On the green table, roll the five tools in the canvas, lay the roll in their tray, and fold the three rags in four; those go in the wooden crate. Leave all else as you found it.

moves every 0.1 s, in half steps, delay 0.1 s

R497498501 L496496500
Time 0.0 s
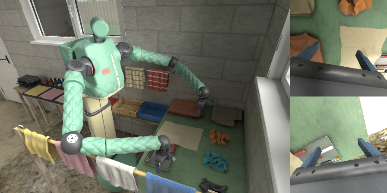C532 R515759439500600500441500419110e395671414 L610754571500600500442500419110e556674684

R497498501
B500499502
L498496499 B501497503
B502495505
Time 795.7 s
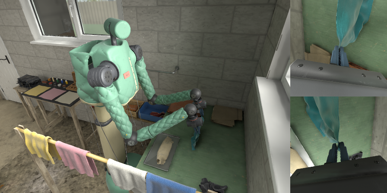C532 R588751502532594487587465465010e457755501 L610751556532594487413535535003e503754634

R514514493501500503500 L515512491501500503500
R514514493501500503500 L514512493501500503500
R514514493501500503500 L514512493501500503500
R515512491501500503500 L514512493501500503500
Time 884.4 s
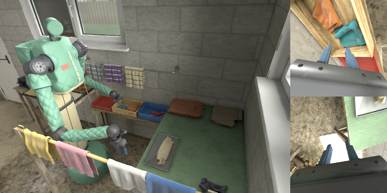C532 R445767473522597491590476463040e316747511 L403811716520584551412539471040e284730744

hold
Le501504494
L502500501499502502500e500506489
L503502503501506503500e498510484
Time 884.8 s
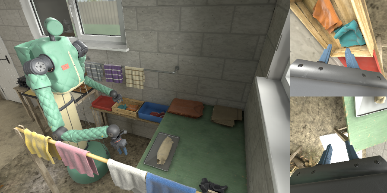C532 R445767473522597491590476463040e316747511 L403811716520584551412538471040e284730744

L507502505500510504500e497514477
L509504508499512508500e495518467
L515506511500516511500e494522458
L514510513502518512500e492526449
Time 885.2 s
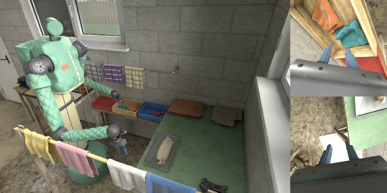C532 R445767473522597491590476463040e316747511 L405813718519585548408533479040e282733737

L513512516502522512500e488528442
L512514518501524513500e486528435
L508516521500526515500e489528430
L506518522500526515500e489526425
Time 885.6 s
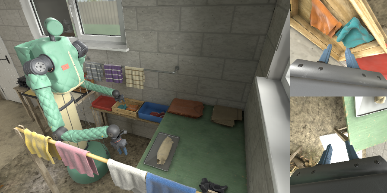C532 R445767473522597491590476463040e316747511 L408816721519587546403523495040e278739725

L499522522500528515500e489526424
L495522522500528515500e491524424
L489522519500528515500e491522424
L486524518500526515500e494518428
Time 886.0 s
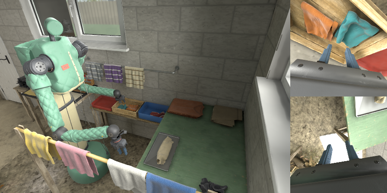C532 R445767473522597491590476463040e316747511 L408820725517589542402513512040e276742713

L484524517501524513500e494516432
L480522515502522512500e496512439
L480520511500520511500e496510444
L483516508499516508500e498508454
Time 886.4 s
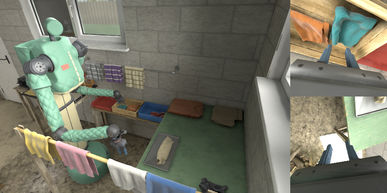C532 R445767472522597491590476463040e316747511 L404826728516591539404504529040e274745700

L487512505499512506500e502508466
L489510504500508504500e501506477
Le502504486
L497500503
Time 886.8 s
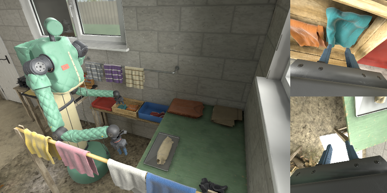C532 R445767472522597491590476463040e316747511 L402828729515591538407500537040e273746692

hold
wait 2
L497504507496502498472
L496510514490502498500
L495512517488502497500
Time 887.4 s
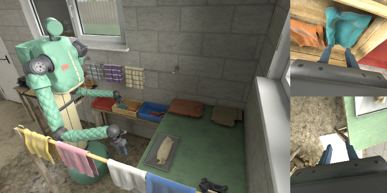C532 R445767472522597491590476463040e316747511 L402829730516592536407501538040e273746694

L496512515486502498500
L496512514486504498500
L499514513486504496500
L498516510488502497500
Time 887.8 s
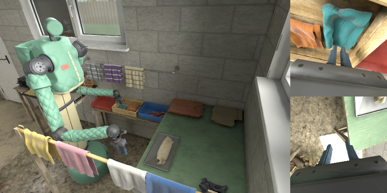C532 R445767472522597491590476463040e316747511 L401832733517595528408505539012e272745698

L501516509488502497500e507500514
L501514507490502498500
L500516504492500499500
L500518504494500499500
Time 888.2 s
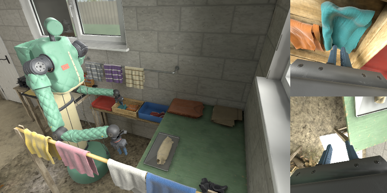C532 R445767472522597491590476463040e316747511 L402836735519596519409511540012e273744702

L500520504494500499500
L500522504493502501500
L501522503493502501500
L502522501494500499500e514506504
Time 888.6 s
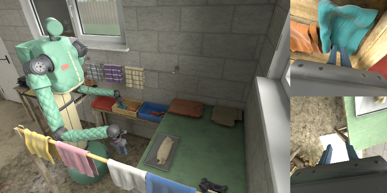C532 R445767472522597491590476463040e316747511 L402840735519597515409512539012e275744704

L498522499494500499500e512506498
L498512499
hold
L500498500
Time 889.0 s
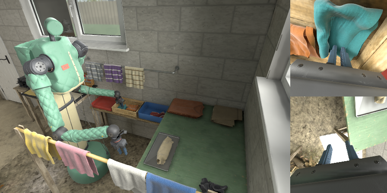C532 R445767473522597491590476463040e316747511 L402844736519598511409513539012e277745705

hold
L500498500500500500540
L501498498500500500540
L503496497500500500540
L506496496498500499540
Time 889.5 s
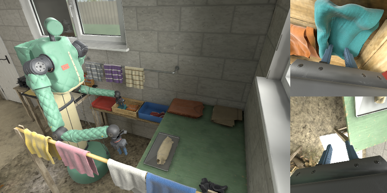C532 R445767473522597491590476463040e316747511 L402844735519598511409513539044e277745705

L508494497498500499533
L507494499500500500500
L507494499
L506496496
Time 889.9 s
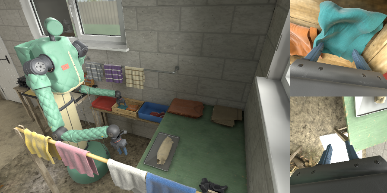C532 R445767473522597491590476463040e316747511 L404843735519598511409513539085e278745706

L506496496
hold
hold
hold
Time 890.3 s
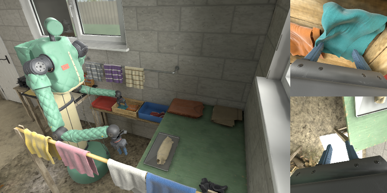C532 R445767473522597491590476463040e316747511 L405843734519598511409513539085e279746705

hold
L499490502502500501500
L499482502504500500500
L500478500506498501500
L498478499506498501500e500504485
L499478497506500502500
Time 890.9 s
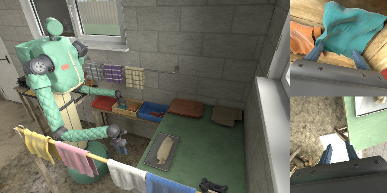C532 R445767473522597491590476463040e316747511 L406840734518597514409512539085e278746704

L496478498506500502500
L498478499506500501500
L498476499506498501500
L496476498510498502500
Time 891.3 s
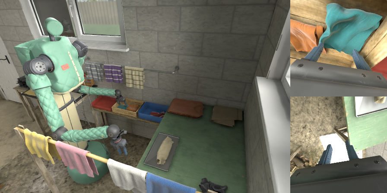C532 R445767472522597491590476463040e316747511 L405836734518597518408509539085e277746703

L495476496514498502500
L492476492517498501500e495504467
L492474488519498502500
L491472485519498502500
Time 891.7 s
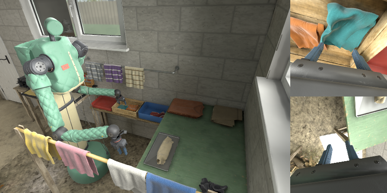C532 R445767473522597491590476463040e316747511 L404831733516595528408504538085e275746698

L491474485517498501500
L493484491511498500500
hold
hold
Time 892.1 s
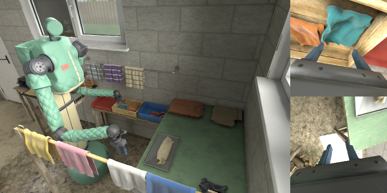C532 R445767472522597491590476463040e316747511 L403827730515592537407500537085e274746694

hold
hold
hold
L497500501
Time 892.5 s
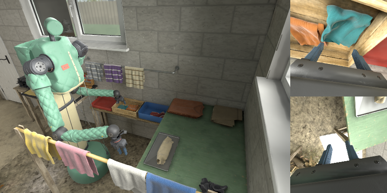C532 R445767472522597491590476463040e316747511 L403827730515591538407500537085e274746694

hold
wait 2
L501504509497504503460
L503510519493510506460
L505512524491514507460
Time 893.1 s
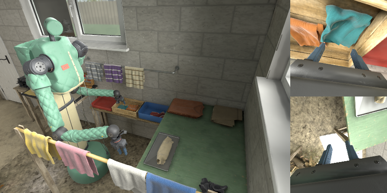C532 R445767472522597491590476463040e316747511 L403828731514592536408499539066e274746695

L505512519490514509481
L505510518490512509500
L504512517491512507500
L502512516491512507500
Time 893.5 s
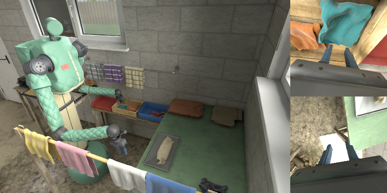C532 R445767473522597491590476463040e316747511 L404831736512595528413496549036e278745707

L503512514490514509500e520498535
L502512512490514509500
L502512510491512507500
L501514507491508505500
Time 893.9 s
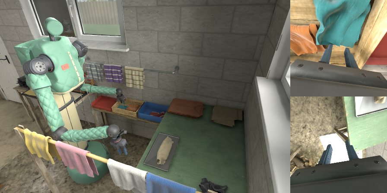C532 R445767473522597491590476463040e316747511 L405834738509597521418495556036e280744713

L499516506494506504500
L499514506494504504500
L499514506494504504500
L502516505493504501500
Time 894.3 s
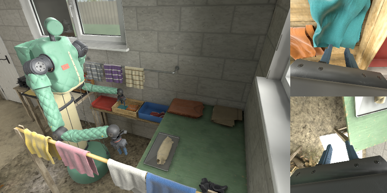C532 R445767473522597491590476463040e316747511 L405838740506599516420495560036e283743718

L500516504495504502500
L498516504495504502500
L499516502494504504500
L497518501492502503500e518506503
